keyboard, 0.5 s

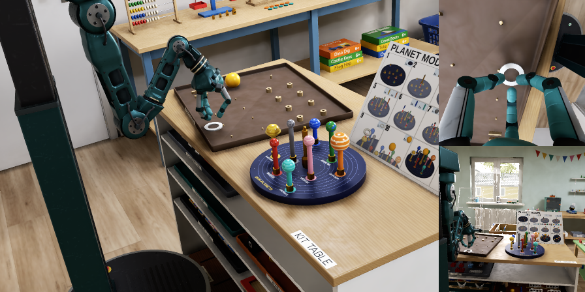R -112 705 1574, 0 100 0, -99 0 11, 22, tips 0 -23 149, 15 9 148, -15 9 148. Base. Camera 755, -6 46 89, 99 12 0

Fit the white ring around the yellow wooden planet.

> a1 r1 w3 q3 z28 thumb 0 -10 1 index 10 5 0 middle -10 5 0
